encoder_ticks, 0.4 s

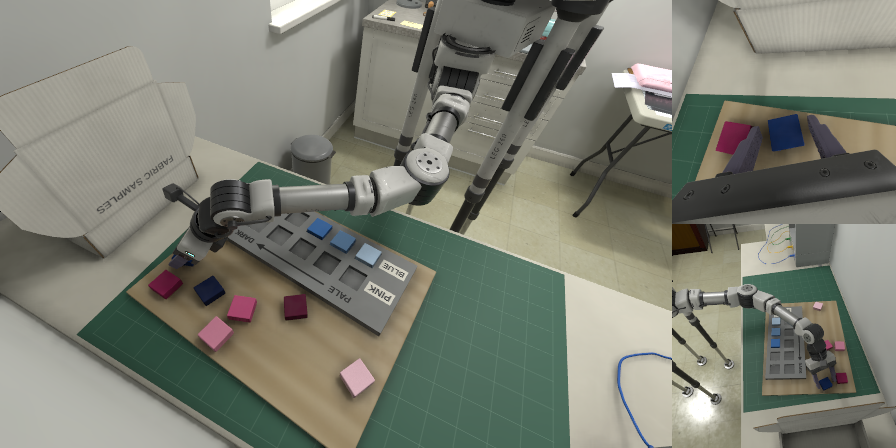R joints -26 83 81 61 84 58 26, 975 -159 40, 36 -52 -77, -83 -56 0, 64. Torso joints 610. Base. Camera 1041 312 587, -49 -42 -76, -69 72 6
1747,2994,2973,2743,3007,2707,2345,64,610,0,0,2048

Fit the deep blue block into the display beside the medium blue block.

1747,2989,2975,2742,3008,2702,2348,48,610,0,0,2048
